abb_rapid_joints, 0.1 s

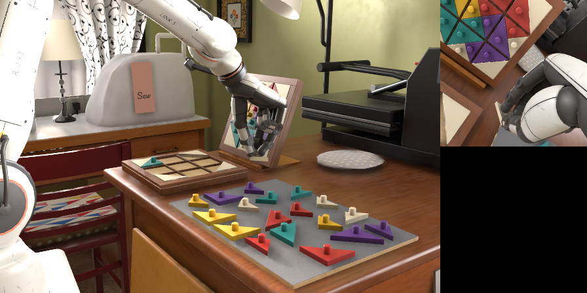R joints -27 15 101 -31 34 24, 655 274 92, 2 0 -100, 99 17 2, 1, tips 21 55 176, 34 77 178, 9 78 177, -14 58 82, -31 58 75. Torso joints 370. Camera 89 -664 371, 44 87 -24, 89 -45 0
MoveAbsJ [-26.6,14.7,100.9,-30.6,33.7,24.2], vmax, fine, tool0;
g_MoveTo 0.8;
Set_thumb [21.5,55.1,176.2];
Set_index [34.2,76.8,177.7];
Set_middle [8.6,77.8,177.4];
Set_ring [-13.9,58.2,82.1];
Set_little [-30.6,58.1,74.6];
Set_torso [370.0];

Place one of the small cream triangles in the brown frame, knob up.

MoveAbsJ [-32.8,16.9,97.8,-36.7,37.5,32.1], vmax, fine, tool0;
g_MoveTo 0.0;
Set_thumb [22.1,64.4,172.8];
Set_index [32.9,71.8,175.9];
Set_middle [8.2,74.0,175.2];
Set_ring [-14.7,58.8,80.0];
Set_little [-30.4,58.7,73.2];
